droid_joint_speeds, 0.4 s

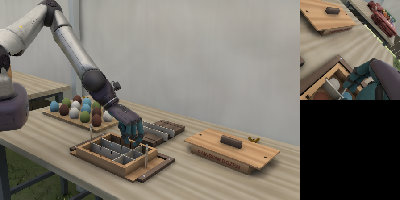R joints -53 69 -60 126 137 21 -64, 472 -84 70, 6 -7 -100, 72 -69 9, 17, tips 15 31 124, 23 63 125, 6 63 125, -10 41 63, -22 40 56. Torso joints 728. Base. Camera 153 -1003 515, 37 88 -29, 93 -37 3

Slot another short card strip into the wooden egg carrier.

[0.11, 0.11, -0.12, -0.34, -0.19, 0.81, -0.70, 0.83, 0.000, 0.002, 0.003, 0.000, 0.000, 0.000, 0.000, 0.000, 0.000, 0.000, -0.001, 0.002, -0.001, 0.000, 0.004, 0.003, 0.000, 0.000, 0.000]
